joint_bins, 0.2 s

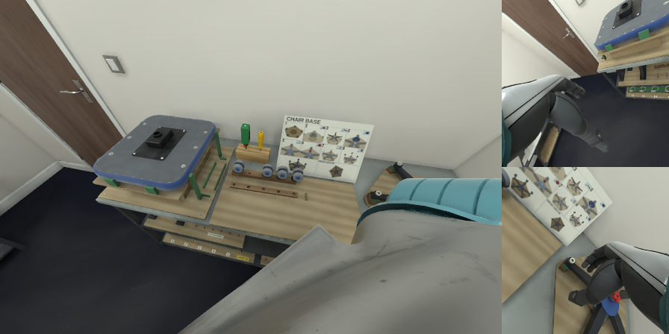R joints -44 19 76 98 57 -61 -18, 35 -686 190, -4 -3 -100, 70 -71 0, 56, tips 16 11 124, 22 82 126, 4 83 125. L joints -8 54 30 129 58 -88 17, 366 422 349, 0 0 -100, -100 0 0, 96, tips 15 12 123, 21 -106 124, 4 -106 125. Torso joints 444. Base. Head -34 48. Camera 95 -44 719, 55 -37 -74, -56 -83 0

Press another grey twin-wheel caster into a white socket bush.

142 131 108 150 97 120 162 148 128 128 128 128 128 128 128 128 128 128 128 128 128 128 128 128 255 128 128 128 128 128 128 128 128 128 128 128 128 128 128 128
